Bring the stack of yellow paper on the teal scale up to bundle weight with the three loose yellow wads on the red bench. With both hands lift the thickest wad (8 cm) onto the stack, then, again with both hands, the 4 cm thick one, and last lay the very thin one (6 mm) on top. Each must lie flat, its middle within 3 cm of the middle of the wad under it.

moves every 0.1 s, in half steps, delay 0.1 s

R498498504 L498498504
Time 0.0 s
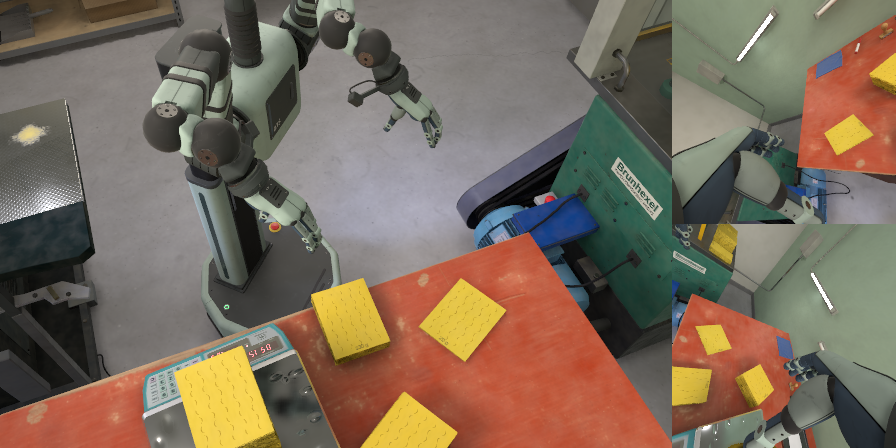C555 R479702387500600499591500459080t513490603i518589604m503590605r489590602e442669453 L535724457500600500409500542080t513510603i518411604m503411605r489410602e494675534

R498502504 L498502504
R500512504e502516498 L498514504e500516498
R500528504e500532498 L500528504e500532498
R500542504e500544498 L500542504e502544498
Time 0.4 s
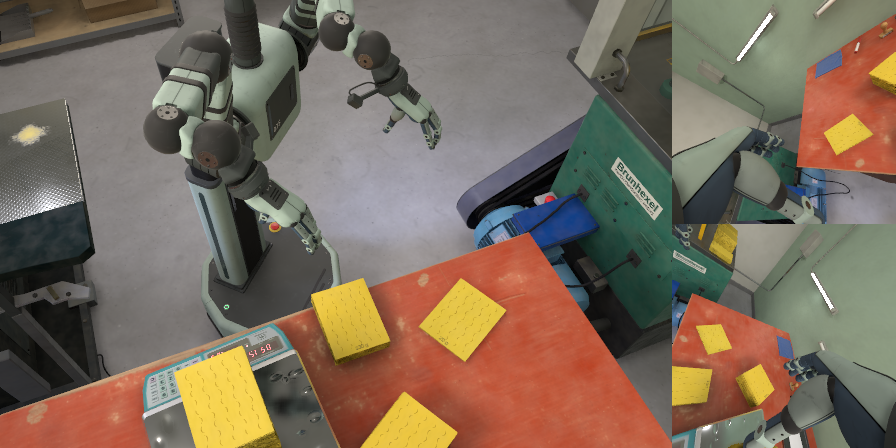C555 R479705387500600500591500459080t513490603i518589604m503590605r489590602e442672453 L535727457500600500409500542080t513510603i518411604m503411605r489410602e494678534

R498550502e506544500 L500550502e504546498
R498550502e508544500 L498552502e504546498
R498544504e504542500 L498544504e502544498
R498540504e500542498 L498540504e500542498
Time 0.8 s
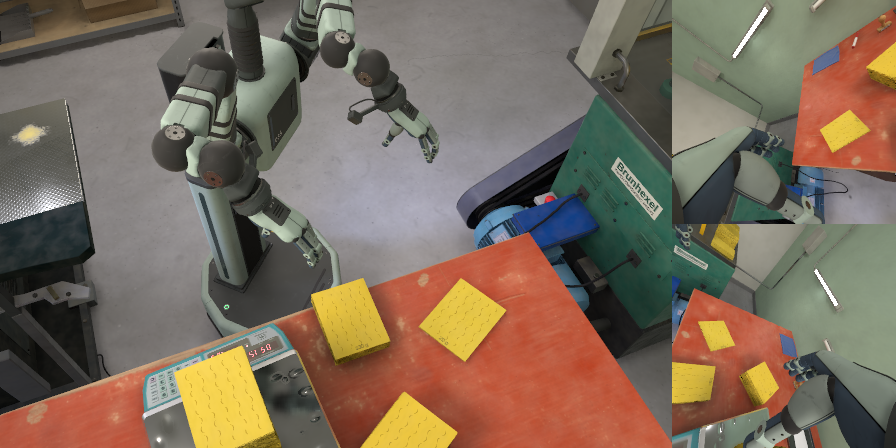C555 R479715387499600500591500459080t513490603i518589604m503590605r489590602e443681454 L535737457500600501409500542080t513510603i518411604m503411605r489410602e495688534

R498540504e500544498 L498540504e500544498
R500540504e502544498 L500542504e500544498
R500540504e500544498 L500542504e500544498
R500540504e500544498 L500540504e500544498
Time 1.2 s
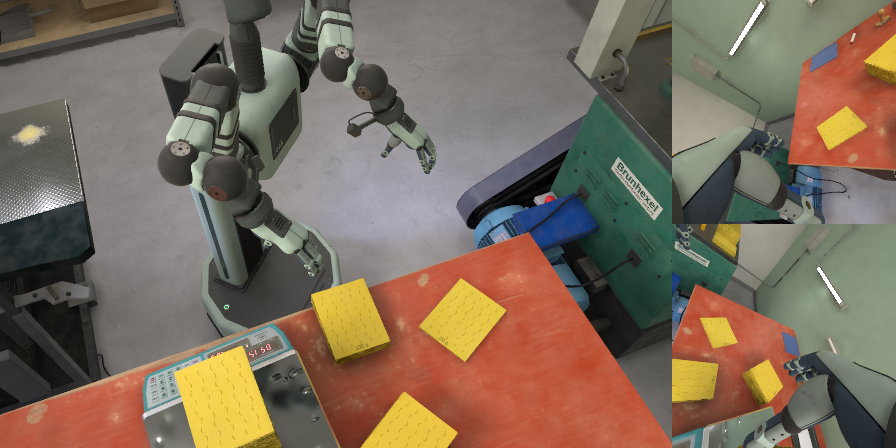C555 R479724387500600500591500459080t513490603i518589604m503590605r489590602e443690454 L535746457500600501409500542080t513510603i518411604m503411605r489410602e495697534

R498542504e500544498 L498542504e500544498
R498540504e500544498 L498540502e500544498
R498534502e496542496 L500534502e498544496
R500522502e492538492 L500522504e494538496
